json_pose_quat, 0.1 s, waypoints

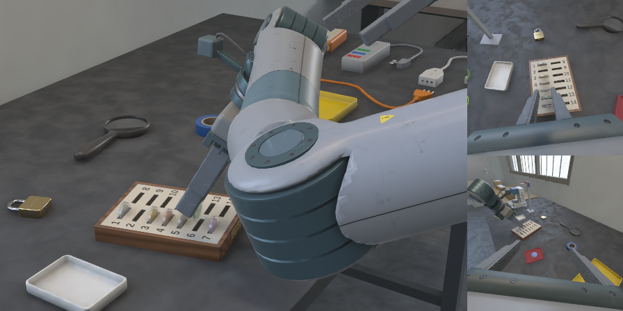R 609 -292 212, 61 61 -50, 66 -75 -11, 128. L 712 61 63, 50 6 -87, 11 -99 0, 31. Camera 295 841 552, 38 -82 -43, -91 -41 -1
{"right": {"position": [0.609, -0.292, 0.212], "rotation": [0.221, -0.820, -0.280, -0.448], "gripper": 0.128}, "left": {"position": [0.712, 0.061, 0.063], "rotation": [0.015, -0.965, -0.052, -0.258], "gripper": 0.031}}

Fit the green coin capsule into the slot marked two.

{"right": {"position": [0.609, -0.291, 0.213]}, "left": {"position": [0.720, 0.062, 0.085], "rotation": [0.013, -0.965, -0.055, -0.256], "gripper": 0.018}}
